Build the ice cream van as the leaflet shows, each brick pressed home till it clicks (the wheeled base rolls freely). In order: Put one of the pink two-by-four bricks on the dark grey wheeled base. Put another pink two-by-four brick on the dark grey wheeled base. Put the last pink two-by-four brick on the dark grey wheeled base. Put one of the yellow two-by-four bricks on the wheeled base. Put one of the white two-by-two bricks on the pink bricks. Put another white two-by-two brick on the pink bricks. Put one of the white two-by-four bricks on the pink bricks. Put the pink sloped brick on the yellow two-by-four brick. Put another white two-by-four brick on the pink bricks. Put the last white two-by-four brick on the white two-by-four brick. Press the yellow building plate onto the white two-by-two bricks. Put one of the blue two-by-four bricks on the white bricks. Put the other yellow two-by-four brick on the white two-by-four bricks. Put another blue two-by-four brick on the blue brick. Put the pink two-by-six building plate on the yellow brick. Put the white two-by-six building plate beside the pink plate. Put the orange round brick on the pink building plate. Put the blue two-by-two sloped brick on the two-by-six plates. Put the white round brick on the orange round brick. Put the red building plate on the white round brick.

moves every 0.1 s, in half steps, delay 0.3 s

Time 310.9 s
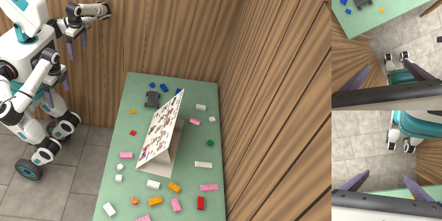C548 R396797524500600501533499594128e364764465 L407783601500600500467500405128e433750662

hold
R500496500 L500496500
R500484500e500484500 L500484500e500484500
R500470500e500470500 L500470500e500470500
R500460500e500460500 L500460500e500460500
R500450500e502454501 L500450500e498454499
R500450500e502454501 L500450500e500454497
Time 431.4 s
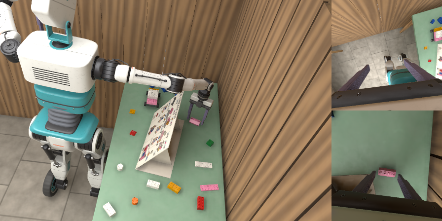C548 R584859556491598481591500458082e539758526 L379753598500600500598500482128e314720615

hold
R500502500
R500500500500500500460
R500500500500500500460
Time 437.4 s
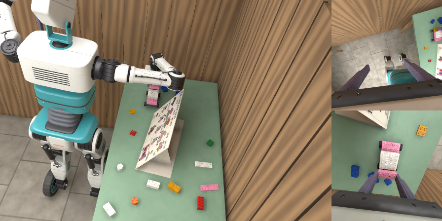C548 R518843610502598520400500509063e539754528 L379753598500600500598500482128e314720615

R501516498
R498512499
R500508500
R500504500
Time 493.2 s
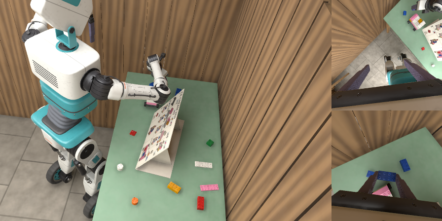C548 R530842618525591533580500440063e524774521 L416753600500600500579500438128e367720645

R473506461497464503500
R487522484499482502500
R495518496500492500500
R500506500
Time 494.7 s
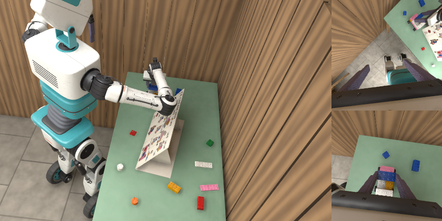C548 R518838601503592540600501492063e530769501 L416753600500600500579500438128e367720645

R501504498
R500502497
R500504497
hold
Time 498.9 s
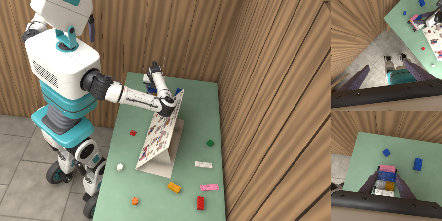C548 R518842600503592540600501492063e529771500 L416753600500600500579500438128e367720645

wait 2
R500496500
R500494500
R501494498
R501498498
R500504500
R500508500
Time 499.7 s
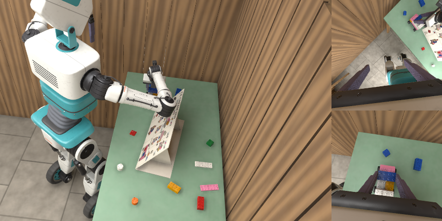C548 R517842600503592540600501492063e529771500 L416753600500600500579500438128e367720645

hold
hold
hold
hold
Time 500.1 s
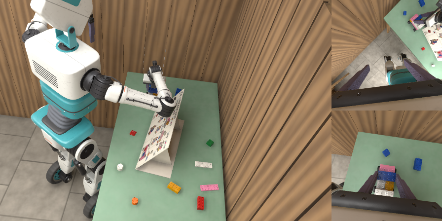C548 R518842600503592540600501492063e529771500 L416753600500600500579500438128e367720645

hold
R500510500
R500518500
R500524497
R500532494
R499534492
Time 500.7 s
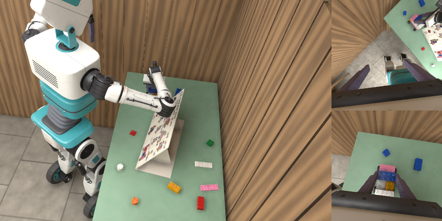C548 R518843601503591541600501492063e529771500 L416752600500600500579500438128e367720645

R499528492
R499514492
R499502492
R500498494
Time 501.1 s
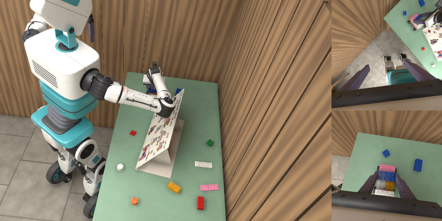C548 R518844601503591542600500492063e529772500 L416753599500600500579500438128e367720645

hold
hold
hold
hold
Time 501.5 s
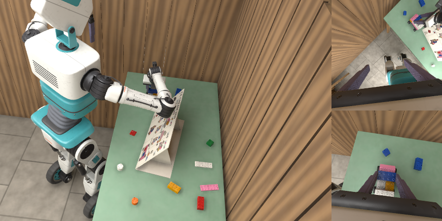C548 R518844600503591540600501492063e529772499 L416753600500600500579500438128e367720645

hold
R499498502500500500514
hold
hold
hold
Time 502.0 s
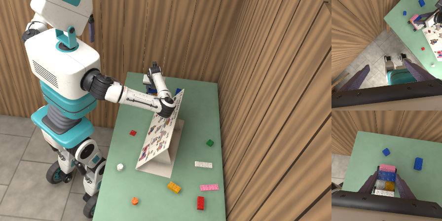C548 R518844600503592540600501492063e529772500 L416752600500600500579500438128e367720645

hold
R501502498
hold
hold
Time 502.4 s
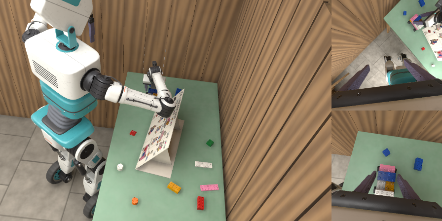C548 R518843600503592540600501492077e529772500 L416753600500600500579500438128e367720645

R500478500
R500452497499502502500
R506424484497512500500e511466491
R510406467494522500500e513456482
R514398449494526500500e512450471
R516396438493528502473
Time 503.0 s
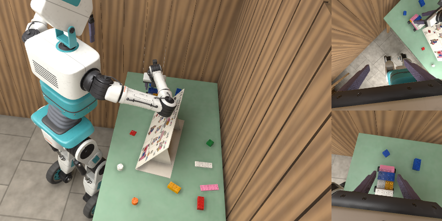C548 R518838600503592540600501492077e530770499 L416753600500600500579500438128e367720645

R516396432493530502500
R517396430493530502500
R519400425492530504500
R520406417492530504500
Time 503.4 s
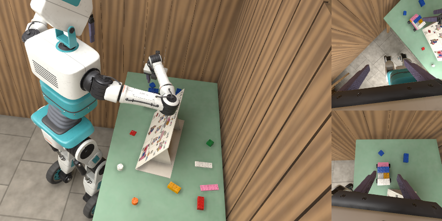C548 R520816589509593536596501473077e532759493 L416753600500600500579500438128e367720645

R522422406492530504500
R524438394492530504500
R526460383493530505500
R527480376493530505500
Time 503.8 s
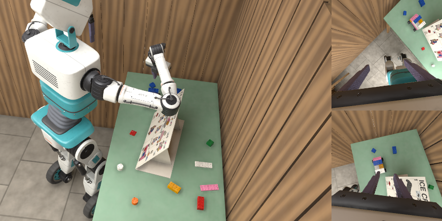C548 R524794573515595529588501452050e532750483 L416753600500600500579500438128e367720645

R528494374493532505500
R528500374493532505500
R526500373493530505500
R526500373496530505500e417490409
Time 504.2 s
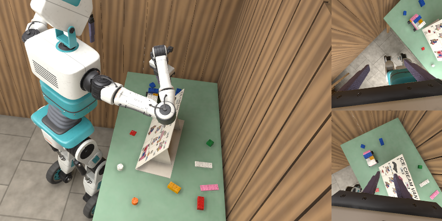C548 R530784548518596521574501433050e526746464 L416753600500600500579500438128e367720645

R528502374496530505500
R527502376495530506500
R527500376495530506500
R525500377495530506500e427500456
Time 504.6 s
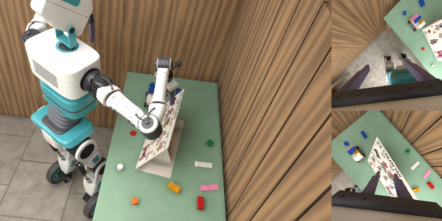C548 R536784520519597514556501417050e509743441 L416753600500600500579500438128e367720645

R524500376496530505500e433502467
R525502374496530505500e431478473
R527500376496530505500
R525500377498530506500
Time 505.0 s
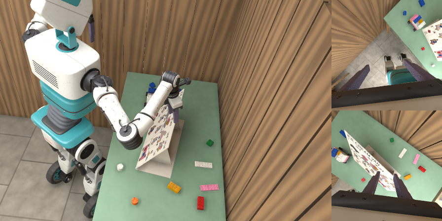C548 R541784492517598507536501407050e490742428 L416752600500600500579500438128e367720645

R526514380498530506500
R525532387498530506500
R519564409497530503500e484512494
R513594435497530503500e491522495
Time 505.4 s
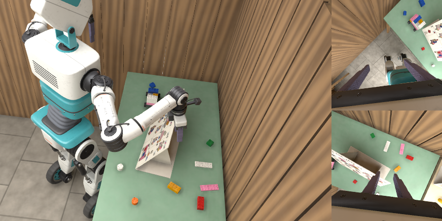C548 R547784464513599503513501401050e477738423 L416753600500600500579500438128e367720645

R507614467499530504500e501520498
R503622490500528506500e512518502
R500624500499528504500e516520503
R497624503499530504500e520524504
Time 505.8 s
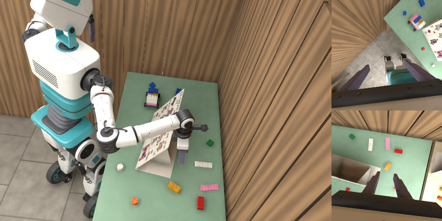C548 R551798443509600500490500400050e473740422 L416752600500600500579500438128e367719645

R499624504502530504500e527526505
R500620503502528504500e532528512 Le500500500
R500606500502526504500e534526513
R500588500502522501500e529522512
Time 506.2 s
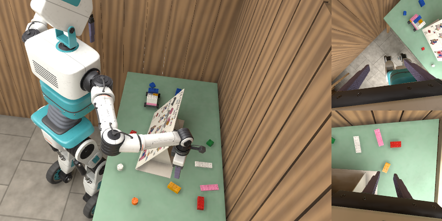C548 R551826442504600498468500405050e477744423 L416752600500600500579500438128e367720645

R499564502502514501500e521520510
R499542502500508500500
R500520500
R500506500
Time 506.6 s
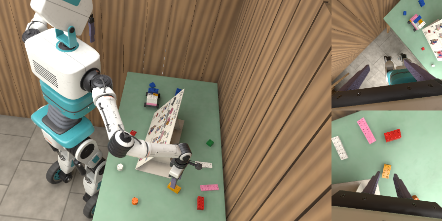C548 R551850442500600499450500414050e485750426 L416753600500600500579500438128e367720645

hold
hold
hold
R500512500
R502524501
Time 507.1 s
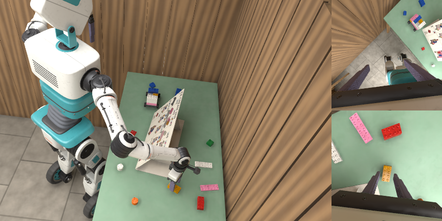C548 R550856442500600499447500415050e487752426 L416753600500600500579500438128e367719645

R502526501
R502522501
R500514500
R499508502
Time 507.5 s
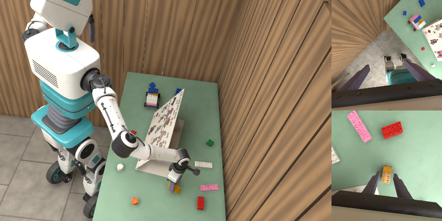C548 R551859442500600499447500415050e488753427 L416753600500600500579500438128e367719645

hold
hold
R500500500502500501460
R498500499502500501460
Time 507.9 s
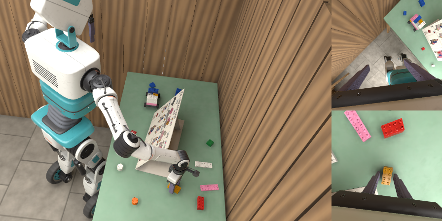C548 R550862442500600499447500415050e489753428 L416753600500600500579500438128e367719645

R500500500500500500460
R500500500
R500500500500500500460
hold
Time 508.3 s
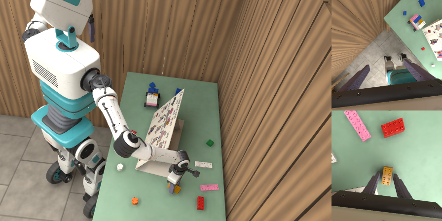C548 R550862442500600500447500415050e489753428 L416753600500600500579500438128e367719645

hold
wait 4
R501478498
R500452500e476490488
R497424500500498500500e469482484
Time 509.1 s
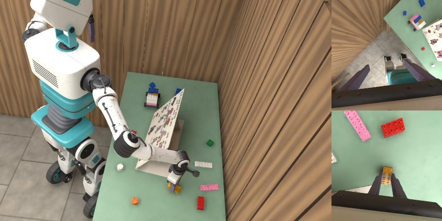C548 R550862443500600500447500415030e489753428 L416753600500600500579500438128e367719645

R500400500500496500500e466474484
R500386500500494500500e469474487
R500380500500492503500e475474489
R500378500500492503500e482474493 Le497500500
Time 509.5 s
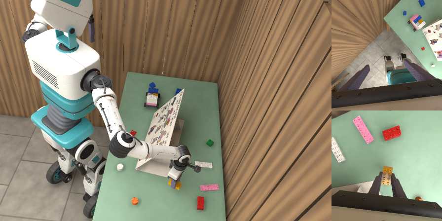C548 R550849442501600500447500415030e485751426 L416752600500600500579500438128e367720645

R500378500502494501500e487476497
R499376502502494501500e493474499
R499376502499492502500e503474503
R498378509499492502500e507478504
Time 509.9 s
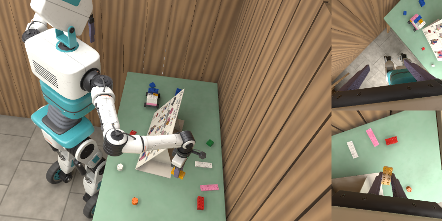C548 R551822442501600500452500412030e479745423 L416753600500600500579500438128e367719645

R496382520502492501500e509452508
R490398546502492501500e510430513
R481420578499494502500e511432518
R475452604499494502500e514450517
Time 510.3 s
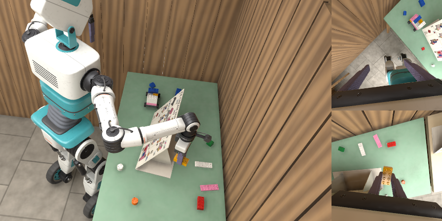C548 R550794444501600500457500410030e478740423 L416752600500600500579500438128e367719645

R473480616502492501500
R472494620504492501500
R470498622504492501500
R469502623502492501500
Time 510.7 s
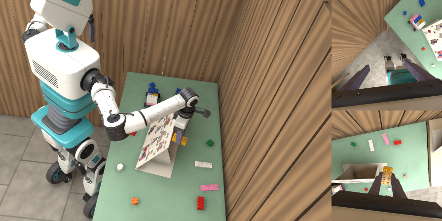C548 R546780462500600498462499408030e480726427 L416753600500600500579500438128e367719645

R469502623502492501500e575520535
R472502623502494501500e583524544
R471500617502494501500e587528555
R476502593503494503500
